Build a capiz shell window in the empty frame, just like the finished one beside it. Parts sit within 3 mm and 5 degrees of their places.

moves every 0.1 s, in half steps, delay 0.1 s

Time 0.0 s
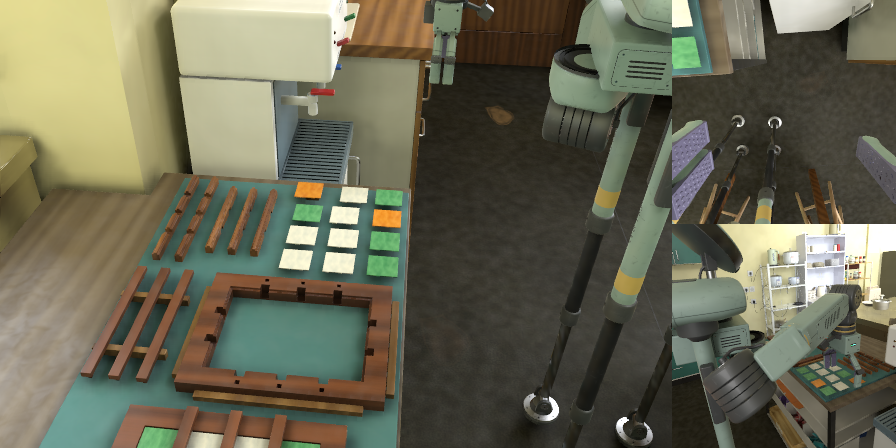C537 R555643574500600500518500598120e640605594

hold
B500501500
B501505500
B502510500
B503516500
B503520500
B504525500
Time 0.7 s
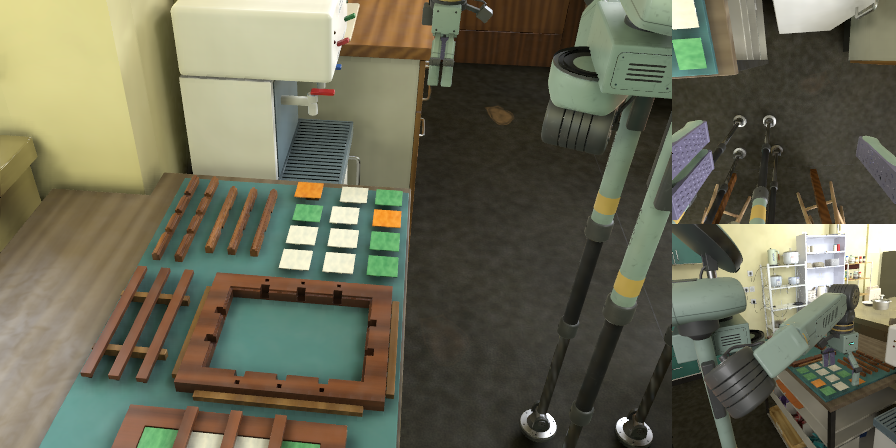C537 R553643569500600500518500598120e638605588

B505528500
B506533499
B507536499
B507539500
B507540500
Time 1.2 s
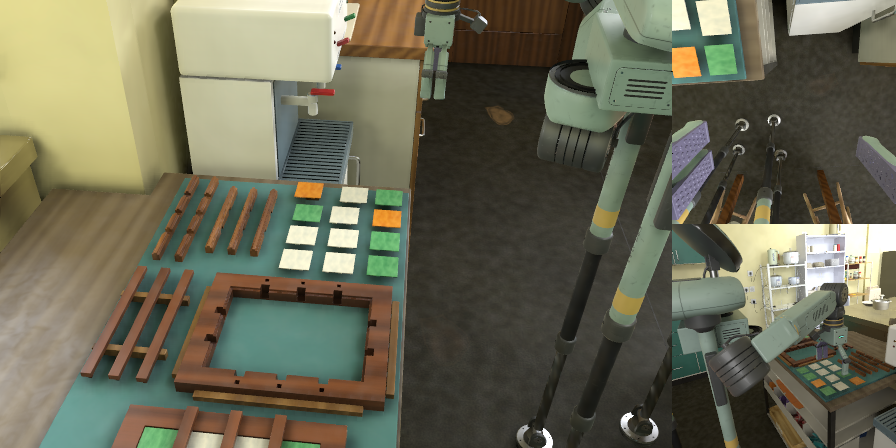C537 R547643553500600500518500598120e632605571

B507543500
B508544499
B508545500
B508544500
B507543500
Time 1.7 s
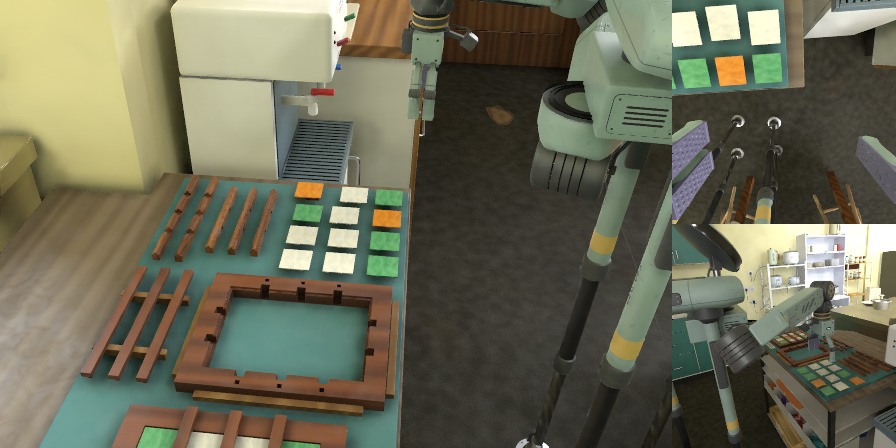C537 R539643532500600500518500598120e624605549

B507541499
B507539499
B507538500
B506535500
B505531500
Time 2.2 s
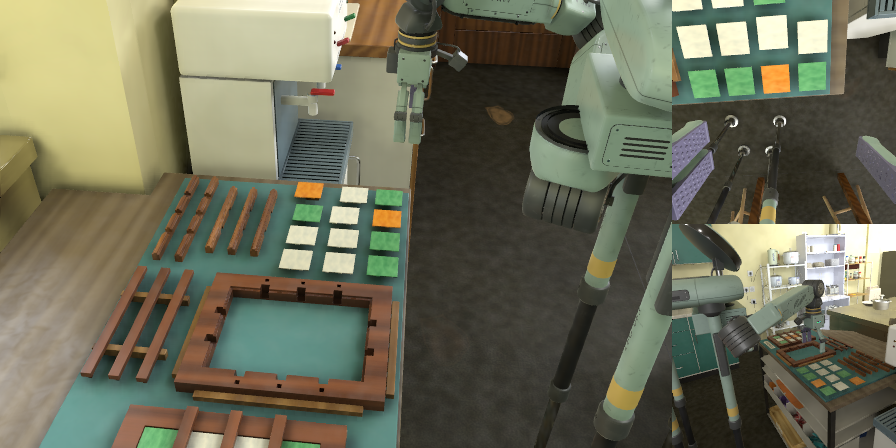C537 R532643511500600500518500598120e617605530

B505527499
B504523500
B503518500
B502514500
B502508500
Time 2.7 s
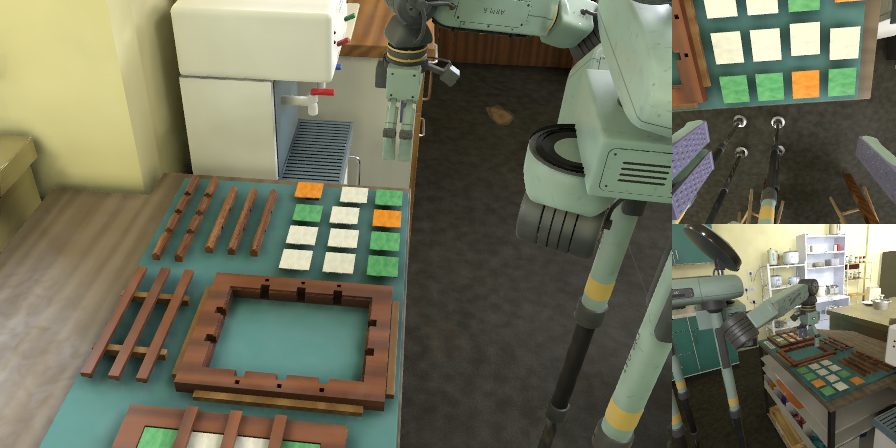C537 R528643499500600500518500598120e613605519

hold
hold
hold
hold
hold
